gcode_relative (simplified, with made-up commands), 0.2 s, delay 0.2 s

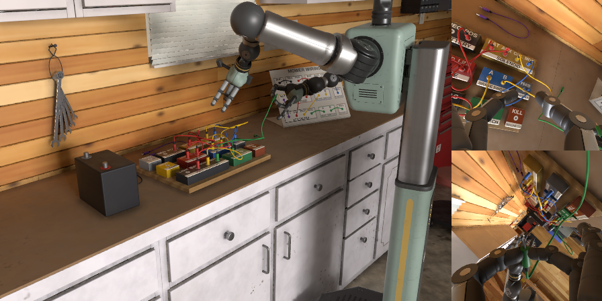R 508 -156 206, 52 84 -17, -63 24 -74, 5, tips 0 -14 128, 23 78 145, 0 9 129, -23 84 143. L 588 85 270, 52 -29 -81, -1 -94 33, 24, tips 0 21 145, 23 -103 129, 0 -20 147, -23 -103 129. Base. Camera -264 1610 658, 47 -82 -33, -87 -49 -2

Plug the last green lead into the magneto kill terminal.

T1 G91 G1 X-8.3 Y7.1 Z-3.6 A-0.4 B-0.4 C0.2 S0.0
T2 G91 G1 X-30.9 Y-49.9 Z5.7 A1.3 B-5.8 C-6.3 S23.9
